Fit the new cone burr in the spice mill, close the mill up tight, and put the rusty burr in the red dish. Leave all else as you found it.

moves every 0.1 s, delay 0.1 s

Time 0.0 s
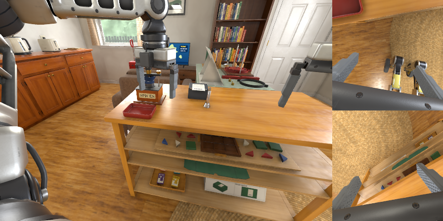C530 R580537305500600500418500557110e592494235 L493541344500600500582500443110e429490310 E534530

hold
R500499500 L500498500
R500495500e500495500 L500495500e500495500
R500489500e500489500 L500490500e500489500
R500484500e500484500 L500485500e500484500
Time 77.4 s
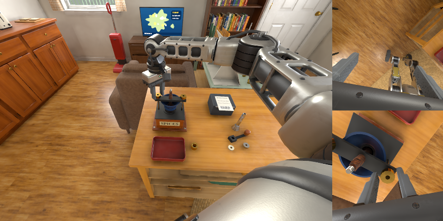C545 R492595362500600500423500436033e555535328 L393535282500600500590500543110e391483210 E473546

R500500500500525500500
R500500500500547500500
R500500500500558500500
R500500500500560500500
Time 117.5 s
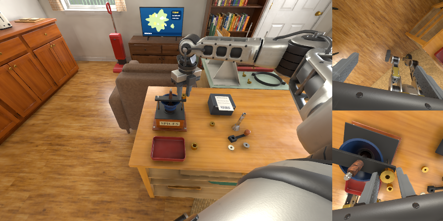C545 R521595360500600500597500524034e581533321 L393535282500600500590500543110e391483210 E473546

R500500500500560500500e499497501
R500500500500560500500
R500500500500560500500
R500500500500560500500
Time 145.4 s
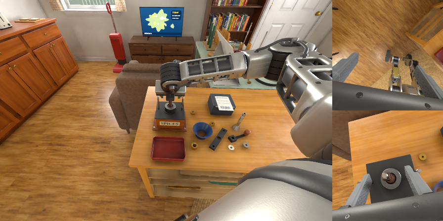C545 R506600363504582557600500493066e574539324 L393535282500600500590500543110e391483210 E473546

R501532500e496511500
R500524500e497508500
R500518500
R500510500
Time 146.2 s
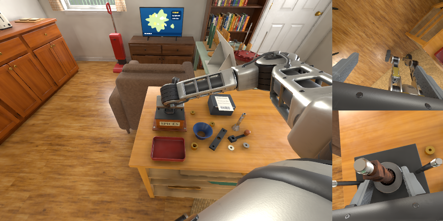C545 R506613363504582557600500493053e572544324 L393535282500600500590500543110e391483210 E473546

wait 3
R500488500
R500476500
R500468500
R500467499
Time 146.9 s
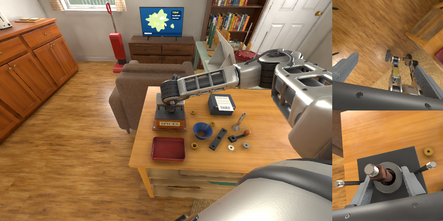C545 R507607363504582557600499493053e573541324 L393535282500600500590500543110e391483210 E473546

R500466500
R500466500
R500467500e503484500
R499467500e503484500
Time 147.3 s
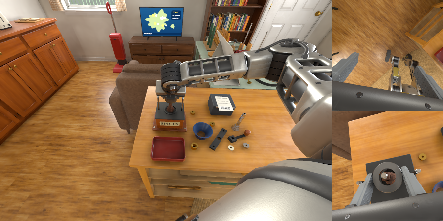C545 R507592363504582557600500493053e575535323 L393535282500600500590500543110e391483210 E473546

R500468500e502487500
R502468500e504487498
R510467500501499500500e511487495
R522469500e524488489
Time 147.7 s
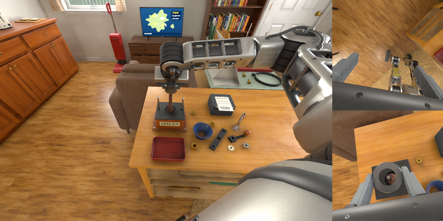C545 R507578363504582557600500494053e578528322 L393535282500600500590500543110e391483210 E473546

R541480501500498501500
R556496501
R562508501500498500500
R559518500500497499500
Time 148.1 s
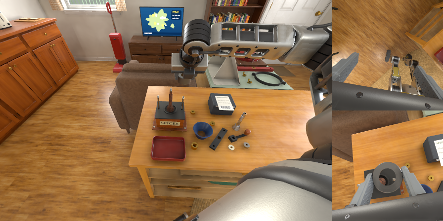C545 R526571363502582557600501496053e598529309 L393534282500600500590500543110e391483210 E473546

R548533500
R536547500500498500500
R521557500501497500500
R509562500
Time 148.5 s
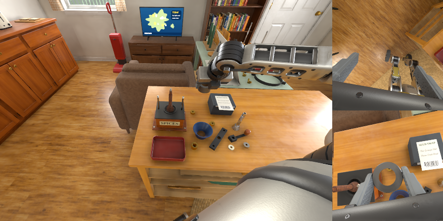C545 R546588363500582557600500500053e609533297 L393534282500600500590500543110e391483210 E473546

R502564500500498500500e491508511
R499563500e486510516
R498558499500498500500e485513516
R498552499500498500500e485514515
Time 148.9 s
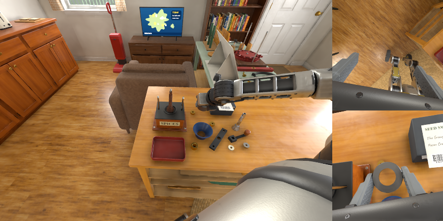C545 R547616363498582557600500503053e604539303 L393535282500600500590500543110e391483210 E473546

R499541499
R499529500
R499520499
R500513500
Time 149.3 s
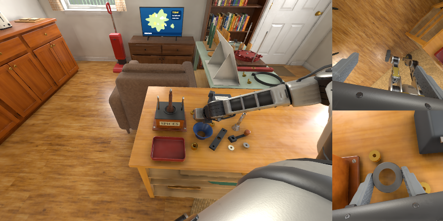C545 R547633362497582557600500505053e599544307 L393535282500600500590500543110e391483210 E473546

R500506500
hold
hold
R499501500500499500512
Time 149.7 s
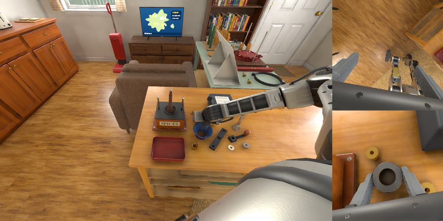C545 R547635363497582557600500505053e599545307 L393535282500600500590500543110e391483210 E473546

hold
hold
R501500500
R501492500
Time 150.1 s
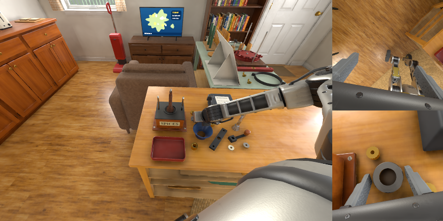C545 R546636363497582557600500506065e598545307 L393535282500600500590500543110e391483210 E473546

R500479500499501500500
R500464499497501500500
R500451498493501500500
R501442498490502500500
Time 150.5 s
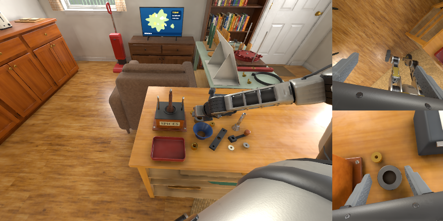C545 R547621362498585553600500504065e603539303 L393535282500600500590500543110e391483210 E473546

R500439498489502499500
R499439498489502499500
R496439498489502500500
R488441498487503500466e490485512 Le500500501
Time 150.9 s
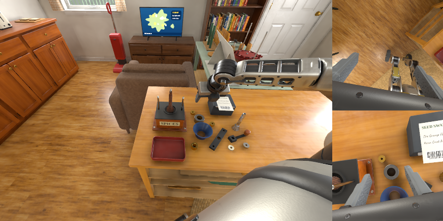C545 R546594361499592539600500501065e606533301 L393535282500600500590500543110e391483210 E473546

R475446498486503499500
R461457499486503499500
R448473500486503500500
R440485501487503500500
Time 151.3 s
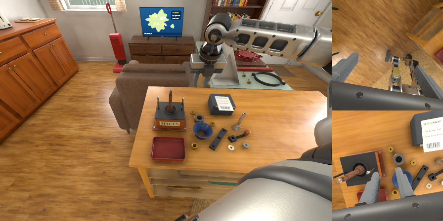C545 R530576361500598519600500497031e592527314 L393535282500600500590500543110e391483210 E473546

R437494501488502500500
R447509500490502500500
R464527500491502500500
R481540500493502501500e480511507
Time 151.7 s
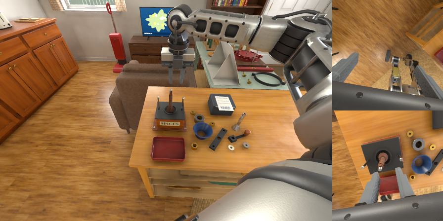C545 R508579361501600503600499494031e571527325 L393535282500600500590500543110e391483210 E473546

R493545500e492513503
R500540500e499515501
R501533500
R501524500
